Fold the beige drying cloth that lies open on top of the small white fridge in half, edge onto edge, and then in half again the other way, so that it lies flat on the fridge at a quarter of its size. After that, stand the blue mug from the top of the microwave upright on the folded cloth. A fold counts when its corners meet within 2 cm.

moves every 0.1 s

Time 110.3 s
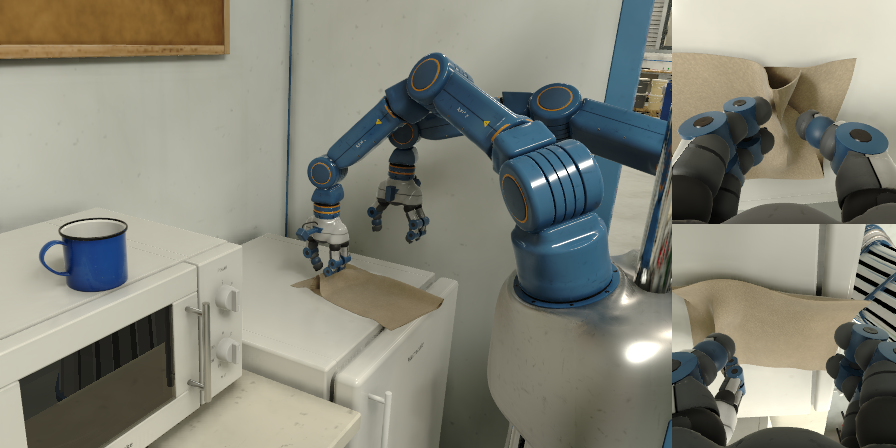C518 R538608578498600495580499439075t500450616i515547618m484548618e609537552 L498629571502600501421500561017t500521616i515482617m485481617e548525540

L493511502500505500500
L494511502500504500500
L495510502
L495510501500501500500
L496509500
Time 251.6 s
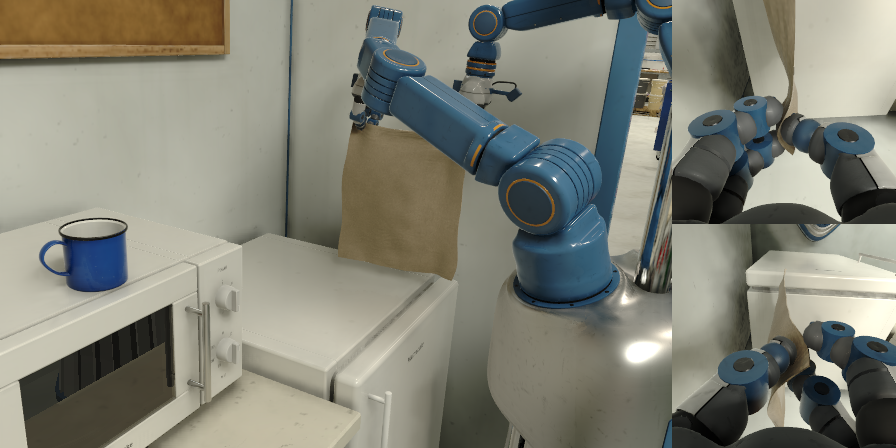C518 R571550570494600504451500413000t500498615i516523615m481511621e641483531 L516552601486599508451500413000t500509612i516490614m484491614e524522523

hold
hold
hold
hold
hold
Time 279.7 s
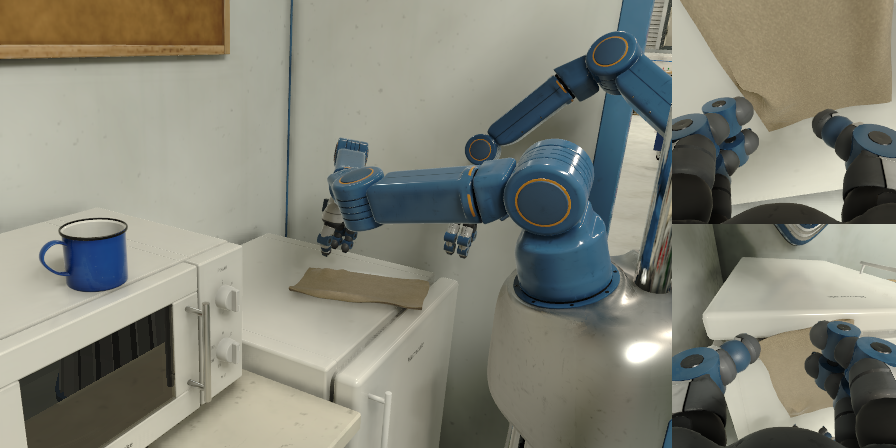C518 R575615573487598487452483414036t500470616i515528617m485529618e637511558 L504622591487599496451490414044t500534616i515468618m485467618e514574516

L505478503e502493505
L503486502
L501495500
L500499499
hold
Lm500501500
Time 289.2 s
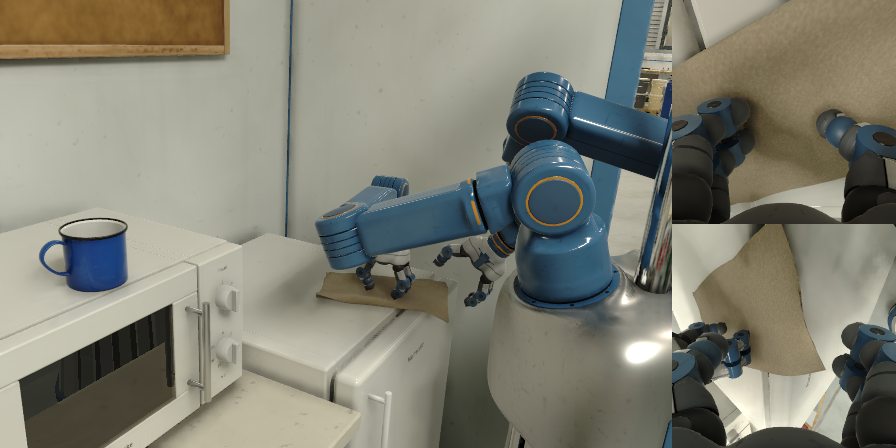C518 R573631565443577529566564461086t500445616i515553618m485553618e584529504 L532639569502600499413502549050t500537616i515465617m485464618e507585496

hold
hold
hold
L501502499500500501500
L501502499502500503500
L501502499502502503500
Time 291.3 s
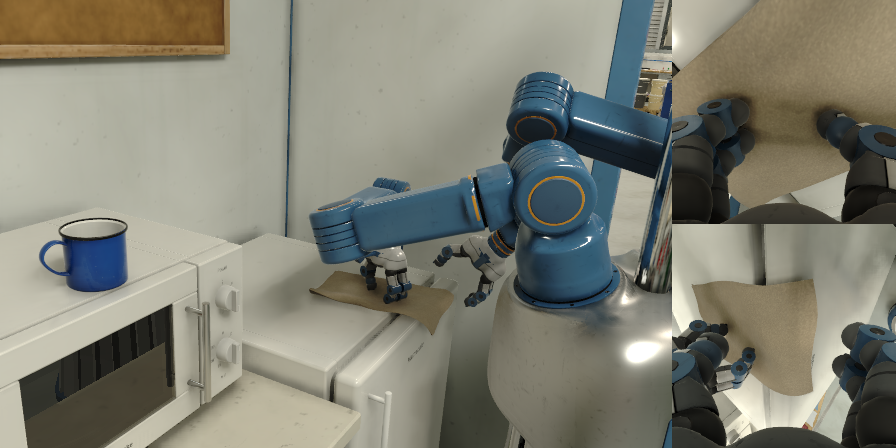C518 R573631565443577529566564461086t500445616i515553618m485553618e584529504 L531639565499600502440498580050t500537616i515465617m485464617e505582492

hold
Lm499500500
hold
Li501498501
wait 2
L500502500500502500500
L501502500500504500500m499499500
L502502499500505500500
L503502499501507500500
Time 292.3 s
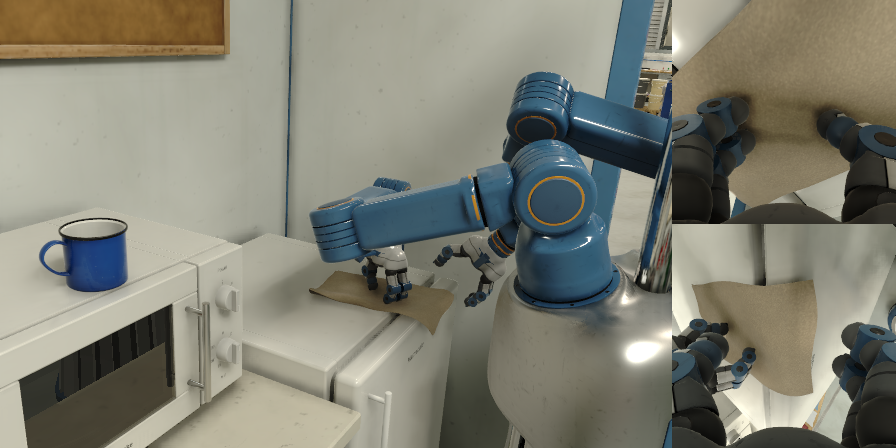C518 R573631565443577529566564460086t500445616i515553618m485553618e584529504 L532639565500600501444499583050t500537616i516465617m485465617e505581492

L503502499501508500500
L503502499500508500500
L503502499500506500500e501503499
L502502499501504500500
R499500500 L501497499i500497500
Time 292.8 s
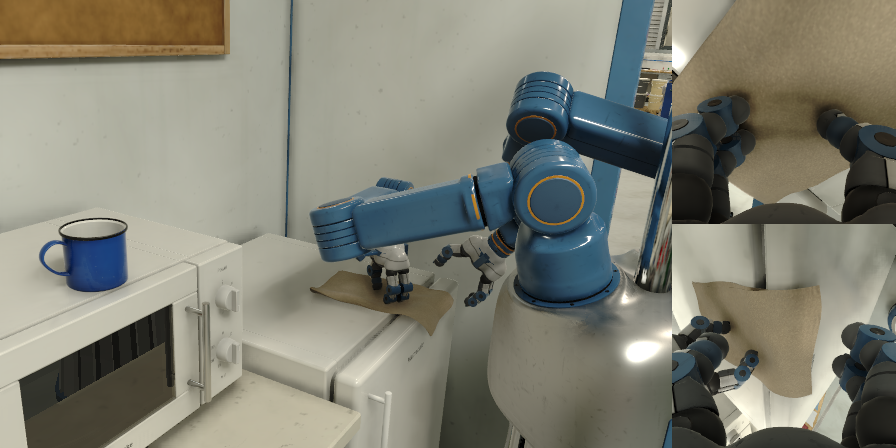C518 R573631565443577529566564460086t500445616i515553618m485553618e584529504 L533639565500600502454499589050t500537616i517465617m484464617e505581492

R499500501499500501500 L500490499i499496500
R499500501 L502482494504497503500i499498500
R499499501 L506477486508492506500i499501500m501500500
R499499500499500500500 L509476481511489507500e493497481
R499499501 L511478479512487508500e495501482
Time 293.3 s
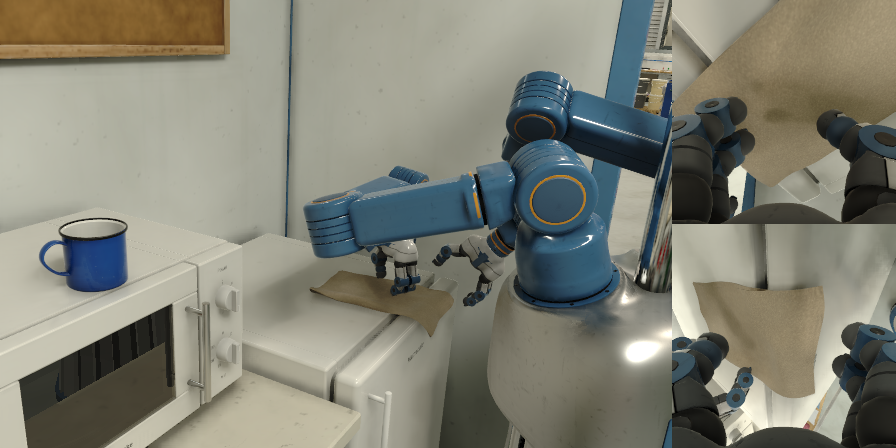C518 R573631565442577528565564459086t500445616i515553618m485553618e584529505 L536630560491599511447486583051t500537616i516463618m485464617e502578487

R499499502499500501500 L515485478513486509500e497504486
R499499502 L518493478513485510500
R499499501 L520499478513485510500e502503504
R499499501499500500500 L522504478514485509500e503496515
R499500501499500501500 L522508479514485509500e506496525
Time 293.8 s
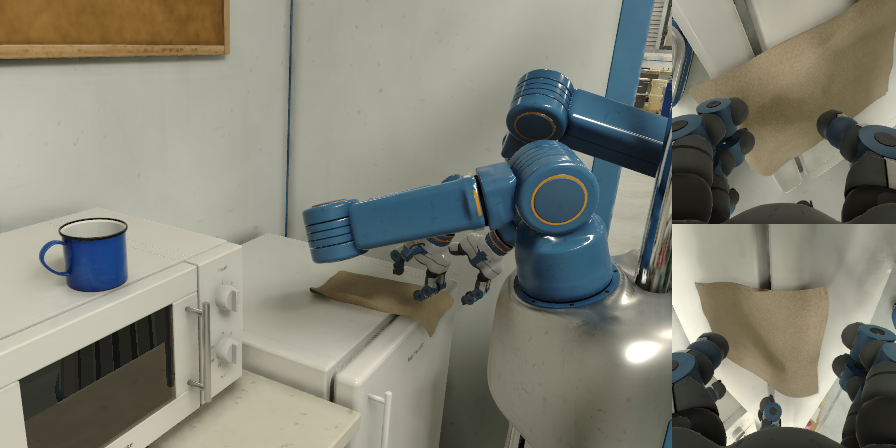C518 R572631566442577527565564458086t500445616i515553618m485553618e585528507 L546626548468590530432456559051t500537616i515464618m485464617e502579486

R499500501499500501500 L522508480513485509500e513500536
R499499501 L520507482512487508500e517503538
R499499501499500500500 L517506485510489507500e518495543
L510503491506493504500e514490533
L503500497e505492514
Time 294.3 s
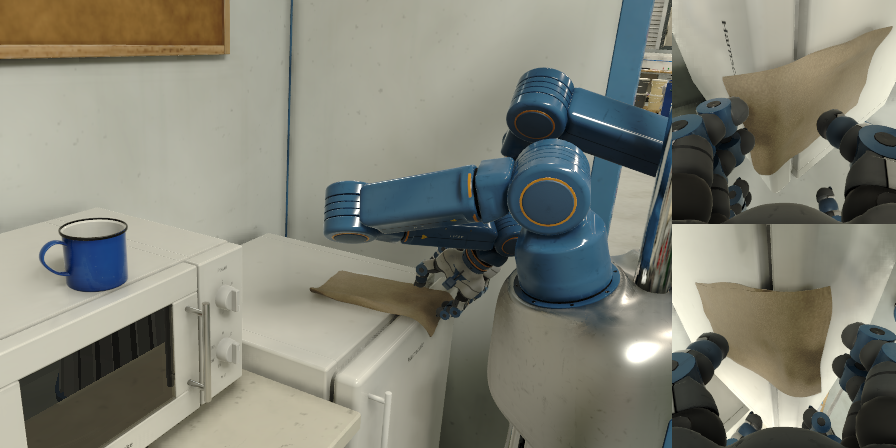C518 R571630567441577526564564457086t500445616i515553618m485553618e585528508 L556630540448577538430437533051t500537616i515464618m485464617e509577506

Le500497502
hold
Rt500501500i500499500m500499500 L500501500t500502500i500498500m500498500
R501506501501499502500m500500499 L501507500500498501500t500508500i500492500m500493500
R501514502502497503500t500508500i500494500m500495500 L501515500501496502500t500513500i500487500m500487500e508506509
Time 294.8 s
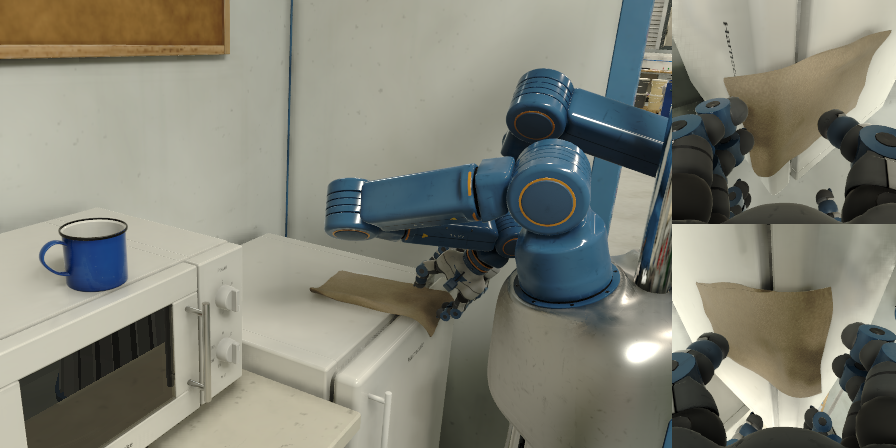C518 R571631567441576526564564458085t500445616i515553618m485553618e585529509 L556630540448577537430437533052t500538616i515464618m485463617e510578507

R502518502502496503500t500504500i500497500m500497500 L502520501501496502500t500512500i500488500e511505513
R502518503502496504500t500506500i500495500m500495500 L502521501501496502500e511506512
R502519503502496504500t500499500i500499500m500499500 L502521500501495502500e511509510
R501518502502496503500t500499500 L501521501501495502500e511511508
R498516503502497504500i500501500 L499519502502497503500
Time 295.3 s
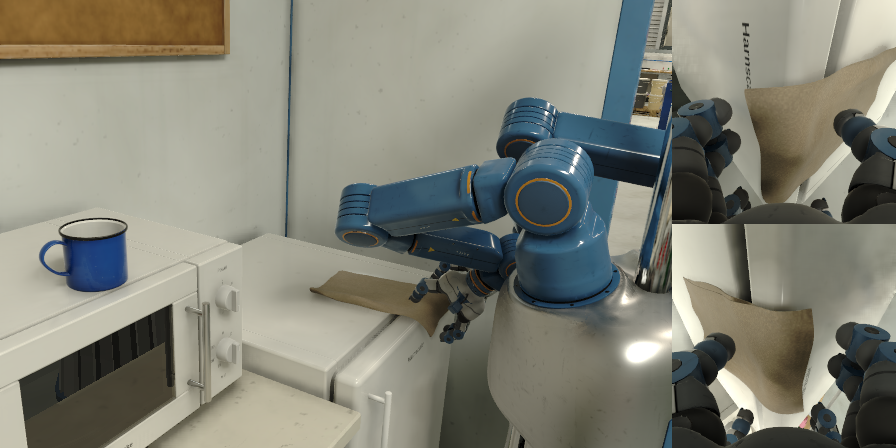C518 R572641568434571524562570465076t500450616i515549618m485549618e584542515 L557641540441574534430433525076t500550616i515451618m485452617e515582513

R494513505502498505500 L494515504502498504500
R491509506503499506500 L491509505502498505500e505501505
R489504506503500507500 L489504506503499506500e505495508
R489501506504501508500 L488501505503499507500e505492510
R489500505504501507500 L488500505503499506500e505490511
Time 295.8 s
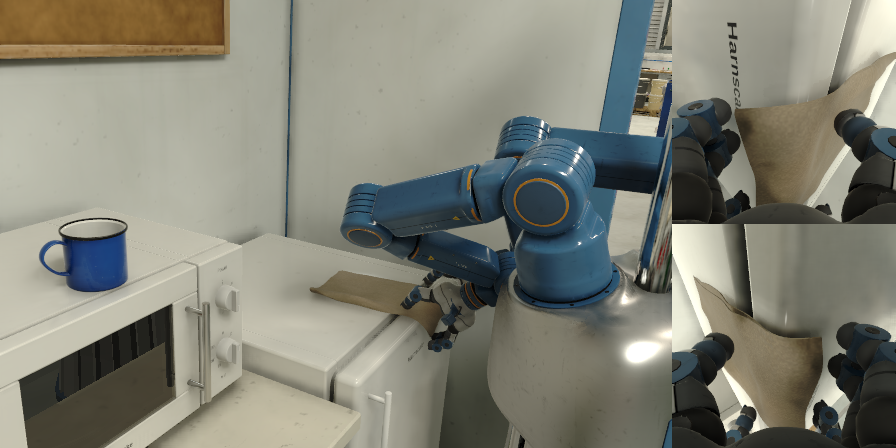C518 R567646571425561526554579470078t500449616i515549618m485549618e584550518 L552647543432565535437425519077t500551616i515451618m485451617e518582516

R493500503502501504500 L493500503502500504500e503492508
hold
R500499500500500501500 L500499500
hold
hold
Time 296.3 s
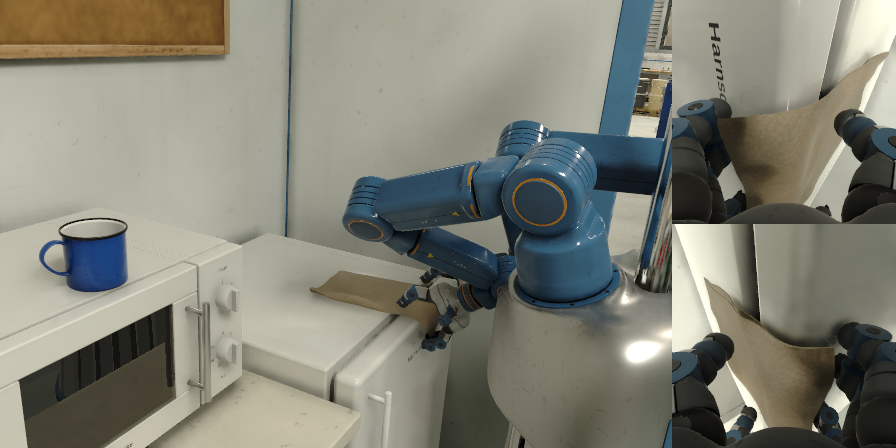C518 R565646572423557527550582471078t500449616i515550617m485549618e585551519 L550647544430562536440422518077t500551616i515451618m485451617e519580518

R500499500t500501500m500499500 L501499499t500498500i500501500m500502500
R501498499500500499500t500505500m500495500 L502498498499500499500t500494500i500505500m500505500
L503498498499500498500
R501499499499500499500t500505500m500495500 L503498499t500495500i500505500m500505500
R501499499499500498500t500505500m500495500 L503498499500500499500t500495500i500505500m500505500
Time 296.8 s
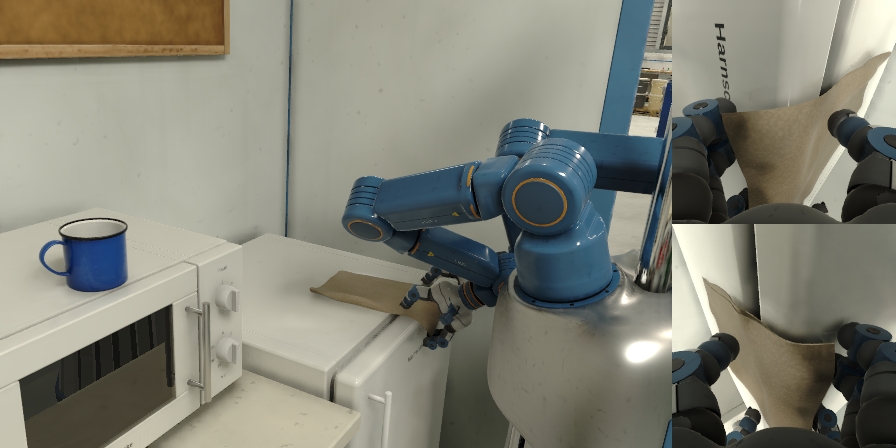C518 R566646572424559527551580470071t500454616i515550617m485545618e585551519 L551647543431564535439423519067t500545616i515455618m485456617e519579518

R501498499t500505500m500495500 L503498499t500495500i500505500m500505500
R502498499500499499500t500505500m500495500 L502498498499500499500t500495500i500505500m500505500
R502499499t500505500m500495500 L502498498t500495500i500505500m500505500
R502499499499500499500t500505500m500495500 L502498499500500499500t500495500i500505500m500505500
R502499498t500505500m500495500 L503498499500500498500t500495500i500505500m500505500
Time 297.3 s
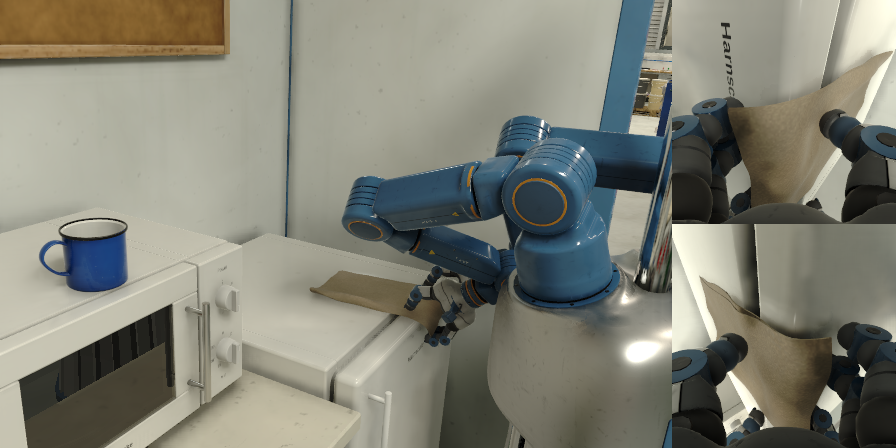C518 R567645571425561526553579470061t500461616i515550617m485538618e584549518 L553646543433565535437425519054t500539616i515462618m485462618e519579518

R502498498499500499500t500505500m500494500 L503498499t500495500i500506500m500505500
R502499498499500498500t500505500m500495500 L502498499499500499500t500495500i500506500m500505500
R502499499t500505500m500494500 L502498499t500495500i500506500m500505500
R502499499500500499500t500506500m500494500 L502498499499500499500t500495500i500506500m500505500
R501498498500500499500t500505500m500494500 L502498499t500495500i500506500m500505500
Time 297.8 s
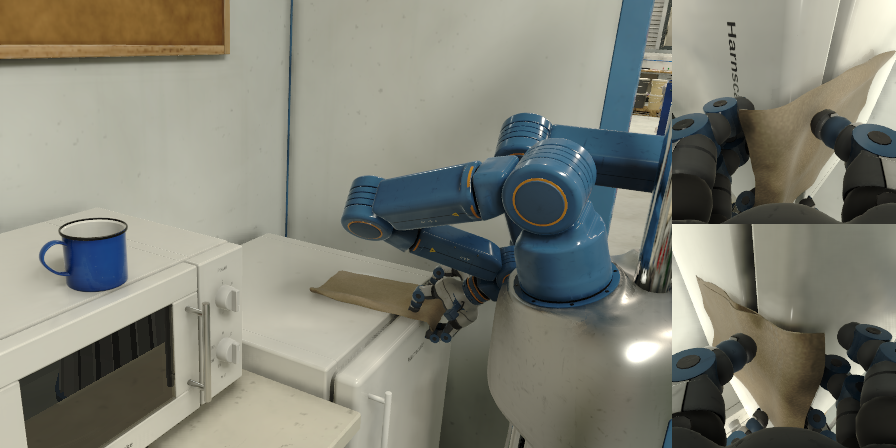C518 R568644571426563526555577469050t500468616i515550617m485531618e584548518 L554645542434567534435427521040t500532616i515469618m485469618e518579518

R501498498t500506500m500494500 L502498499500500499500t500495500i500506500m500505500
R501499499499499499500t500506500m500494500 L502498499500500498500t500495500i500506500m500505500
R501499499t500506500m500494500 L501498500t500495500i500506500m500505500
R502498499500500499500t500506500m500494500 L501498500499501499500t500495500i500506500m500506500
R502498499500500498500t500506500m500494500 L502497499t500495500i500506500m500506500
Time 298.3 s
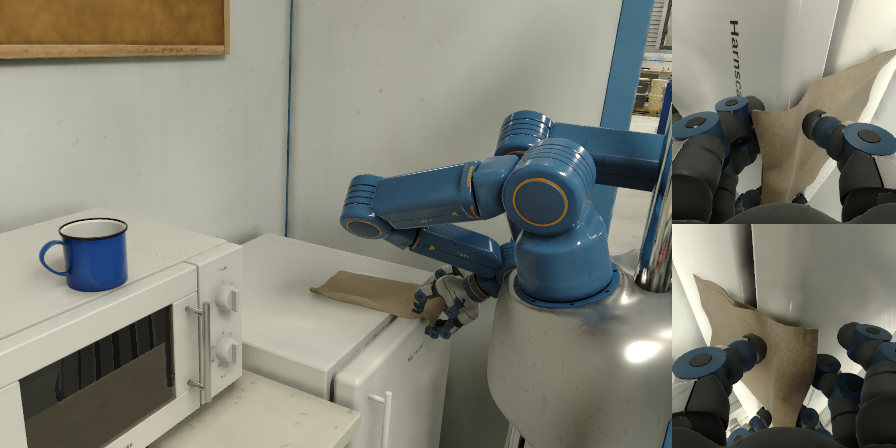C518 R568644570427564525557576469040t500475616i515550617m485524618e584547517 L554644542436569533434428521028t500526616i515476618m485475618e517578517

R502498499t500506500m500494500 L502497499500500499500t500495500i500506499m500506499
R502499499499500499500t500506500m500494500 L502498500t500495500i500507499m500506499
R502499499499500499500t500506500m500493500 L502498499499500499500t500495500i500506500m500506500
R503498499t500506500m500493499 L503497499499500498500t500495500i500505500
R503498498500500499500t500506500m500492502 L502498499t500495500i500506502m500505500
